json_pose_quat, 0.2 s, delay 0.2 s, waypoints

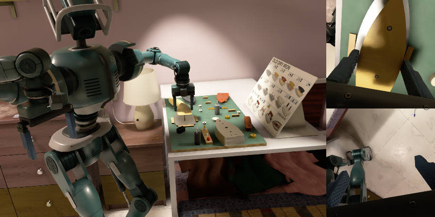R 307 -370 275, 0 0 -100, 0 -100 0, 110. L 247 390 78, 0 0 -100, 81 59 0, 71. Base. Camera 901 -714 603, -53 76 -38, 83 56 -6
{"right": {"position": [0.307, -0.370, 0.275], "rotation": [0.000, 1.000, 0.000, 0.000], "gripper": 0.110}, "left": {"position": [0.247, 0.390, 0.078], "rotation": [0.001, -0.453, -0.891, 0.000], "gripper": 0.071}, "base": [0.000, 0.000, 0.000]}

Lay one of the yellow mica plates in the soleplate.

{"left": {"position": [0.247, 0.390, 0.036], "rotation": [0.000, -0.455, -0.891, 0.000], "gripper": 0.068}}
